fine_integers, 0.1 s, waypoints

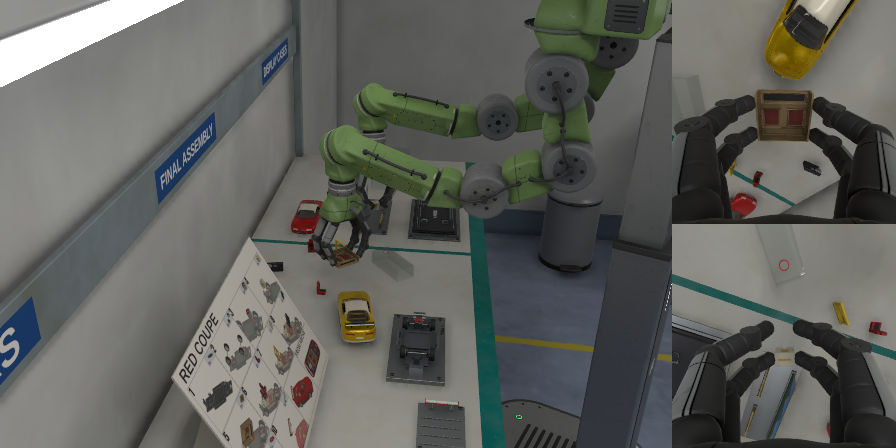R 528 73 124, -17 16 -97, 71 71 -1, 18, tips 18 -17 146, 18 17 147, -18 18 147, -18 -17 146. L 468 336 114, 0 0 -100, 40 92 0, 54, tips 18 34 147, 18 -35 147, -18 -35 147, -18 35 147. Base. Camera -281 1529 875, 48 -76 -44, -84 -54 0
52773,7334,12401,-11200,-26930,-1230,1751,1838,-1678,14647,1842,1672,14656,-1842,1774,14654,-1842,-1688,14641,46785,33569,11364,-6334,-30763,-21,5373,1842,3440,14683,1842,-3534,14679,-1842,-3513,14682,-1842,3468,14693,0,0,0

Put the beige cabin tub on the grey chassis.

52743,7323,12402,-11202,-26936,-1239,1747,1838,-1686,14647,1842,1725,14667,-1842,1248,14559,-1842,-1360,14588,46755,33555,11408,-6335,-30765,-36,4984,1842,3321,14667,1842,-3235,14619,-1842,-3413,14681,-1842,3366,14691,37,-61,581
